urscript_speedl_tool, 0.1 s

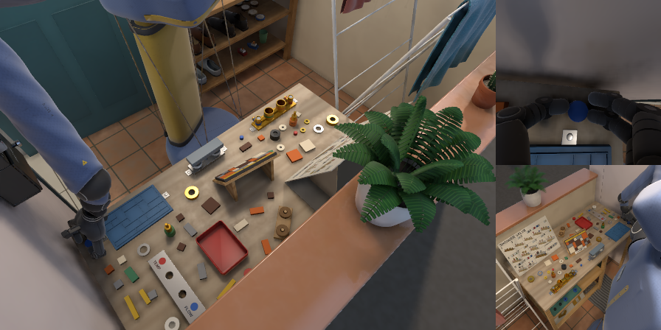R -526 1000 339, -41 89 -20, -66 -14 74, 28, tips 0 -26 158, 15 24 159, -15 25 160. Base. Camera 1009, 0 84 55, 100 -1 0

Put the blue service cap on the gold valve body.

speedl(in_tool([0.000, 0.000, 0.000, 0.00, 0.00, 0.00]), a=5)
rq_move(216)
set_thumb([0.000, 0.000, 0.000])
set_index([0.000, 0.000, 0.000])
set_middle([0.000, 0.000, 0.000])
set_base([0.000, 0.000, 0.00])
